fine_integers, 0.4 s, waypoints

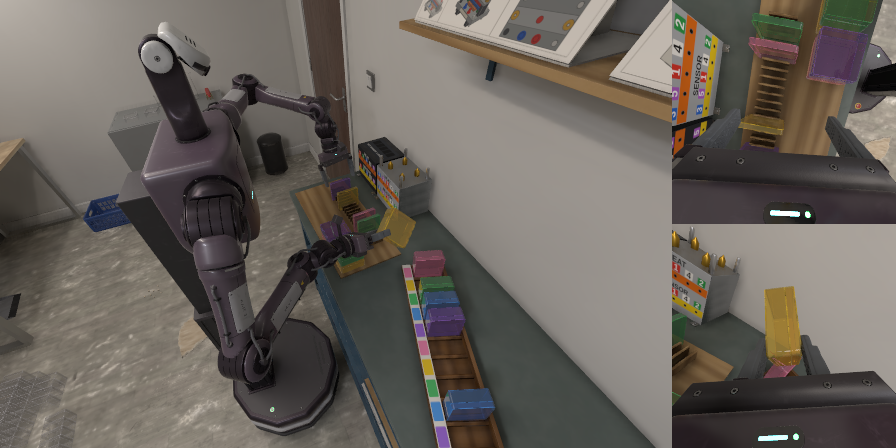R 488 -77 236, 96 24 -15, 28 -78 57, 41. L 452 296 215, 11 -26 -96, -97 -22 -5, 110. Base. Camera 225 -732 943, 13 72 -68, 96 -27 -10
48792,-7738,23643,20174,9178,18774,4147,45195,29565,21453,23197,-18646,3762,11000,0,0,0

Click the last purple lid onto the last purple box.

51731,-11221,23921,24420,3748,16248,3744,46592,35637,19526,24597,-20758,-667,11000,26,-6,-5
